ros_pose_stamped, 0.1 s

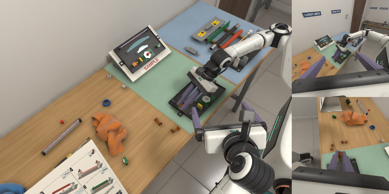R 474 -82 96, 28 50 -82, 87 -49 0, 17. L 307 74 390, 44 -75 -50, -82 -56 13, 128. Base. Camera 267 499 963, 34 -49 -80, -84 -54 -2
right_pose: {position: {x: 0.4743, y: -0.0823, z: 0.0959}, orientation: {x: -0.822, y: -0.482, z: -0.262, w: 0.153}}
right_gripper: {position: 0.0169}
left_pose: {position: {x: 0.3069, y: 0.0745, z: 0.3905}, orientation: {x: 0.780, y: -0.374, z: 0.414, w: 0.283}}
left_gripper: {position: 0.1280}
base: {forward: 0.0000, left: 0.0000, turn_left: 0.000}

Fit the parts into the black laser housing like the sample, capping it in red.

right_pose: {position: {x: 0.4504, y: -0.1040, z: 0.0919}, orientation: {x: -0.780, y: -0.548, z: -0.248, w: 0.174}}
right_gripper: {position: 0.0107}
left_pose: {position: {x: 0.3069, y: 0.0744, z: 0.3905}, orientation: {x: 0.780, y: -0.373, z: 0.414, w: 0.282}}
base: {forward: 0.0001, left: 0.0000, turn_left: 0.000}
